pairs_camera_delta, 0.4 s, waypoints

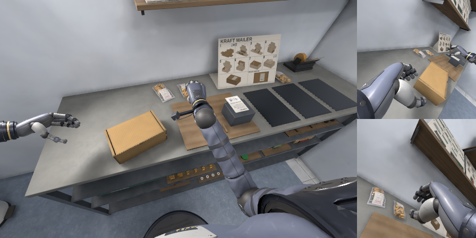R 50 -120 664, -9 -9 99, -10 -99 -10, 29, tips 15 25 125, 21 69 125, 4 69 126, -13 69 122, -28 72 110. L -406 46 524, 81 45 37, -14 76 -64, 63, tips 15 -8 125, 21 -86 125, 4 -85 125, -12 -86 122, -28 -88 109. Base. Head -16 50. Camera 1421, 0 -64 -77

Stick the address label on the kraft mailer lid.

R: position x=+49 y=-5 z=+13 rotation rx=+4.6 ry=+18.3 rz=+18.0 grip=-1 thumb thumb_x=+0 thumb_y=+0 thumb_z=+0 index index_x=+0 index_y=+0 index_z=+0 middle middle_x=+0 middle_y=+0 middle_z=+0 little little_x=+0 little_y=+1 little_z=+0 | L: position x=+0 y=+0 z=+0 rotation rx=+0.0 ry=+0.1 rz=+0.1 grip=-1 thumb thumb_x=+0 thumb_y=+0 thumb_z=+0 middle middle_x=+0 middle_y=+0 middle_z=+0 ring ring_x=+0 ring_y=+0 ring_z=+0 little little_x=+0 little_y=+1 little_z=+0 | base forward=+0 left=+0 turn_left=+0.0 | head pan=+0.1 tilt=+0.0
